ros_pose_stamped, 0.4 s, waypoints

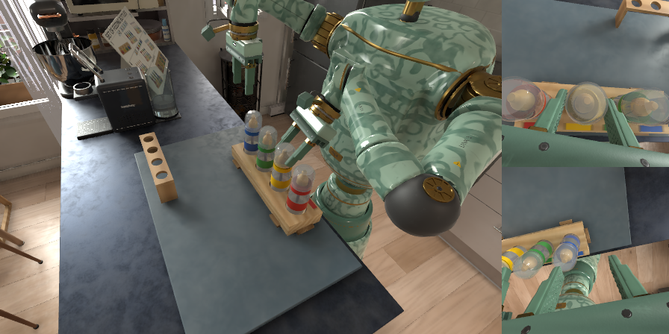R 404 -166 252, 0 0 -100, 0 -100 0, 62. L 389 47 163, 58 -8 -81, -14 -99 0, 50. Base. Camera 693 426 572, -35 -63 -69, -89 45 3
right_pose: {position: {x: 0.4043, y: -0.1659, z: 0.2521}, orientation: {x: -1.000, y: -0.002, z: 0.000, w: 0.002}}
right_gripper: {position: 0.0624}
left_pose: {position: {x: 0.3892, y: 0.0469, z: 0.1628}, orientation: {x: 0.948, y: -0.069, z: 0.310, w: 0.020}}
left_gripper: {position: 0.0498}
base: {forward: 0.0000, left: 0.0000, turn_left: 0.000}

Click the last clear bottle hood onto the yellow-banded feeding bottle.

right_pose: {position: {x: 0.4046, y: -0.1660, z: 0.2521}, orientation: {x: -1.000, y: -0.002, z: 0.000, w: 0.002}}
left_pose: {position: {x: 0.3900, y: 0.0468, z: 0.1569}, orientation: {x: 0.949, y: -0.069, z: 0.305, w: 0.020}}
left_gripper: {position: 0.0398}
base: {forward: -0.0001, left: 0.0000, turn_left: 0.000}
